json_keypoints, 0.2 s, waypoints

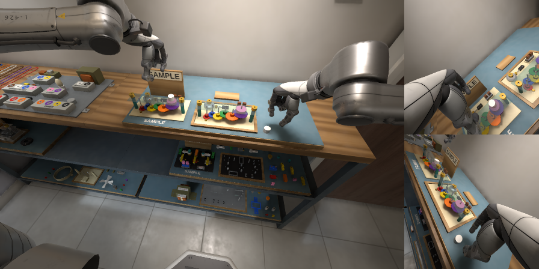R 561 -157 948, 0 0 -100, 87 50 0, 18, tips 15 26 134, 17 74 135, 7 47 80, -11 44 71. L 607 235 1034, -1 0 -100, -98 18 1, 30, tips 14 -18 123, 16 -83 125, 7 -47 80, -11 -43 71. Base. Camera 133 13 1296, 67 11 -74, 16 -99 0
{"right": {"points": [560.9, -157.2, 1067.7, 544.6, -166.8, 947.7, 577.8, -147.9, 947.7], "thumb": [14.5, 26.0, 134.0], "index": [16.5, 74.2, 135.4], "middle": [7.1, 46.7, 79.6], "ring": [-10.9, 43.5, 70.8]}, "left": {"points": [607.4, 235.0, 1154.2, 581.9, 239.8, 1034.3, 631.6, 230.8, 1034.0], "thumb": [14.3, -18.4, 122.9], "index": [16.1, -83.3, 124.6], "middle": [6.5, -46.8, 80.2], "ring": [-10.9, -43.4, 71.3]}, "base": [0.0, 0.0, 0.000]}

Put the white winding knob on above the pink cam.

{"right": {"points": [559.9, -159.2, 1062.9, 543.5, -168.9, 942.9, 576.7, -149.9, 942.9], "thumb": [14.3, 25.8, 134.0], "index": [16.5, 74.8, 135.2], "middle": [7.1, 46.8, 79.4], "ring": [-10.9, 43.1, 70.5]}, "left": {"points": [607.4, 234.9, 1154.2, 581.8, 239.8, 1034.3, 631.7, 230.7, 1034.0], "thumb": [13.9, -18.3, 122.9], "index": [15.7, -83.5, 124.6], "middle": [6.5, -46.8, 80.3], "ring": [-10.9, -43.9, 71.1]}}
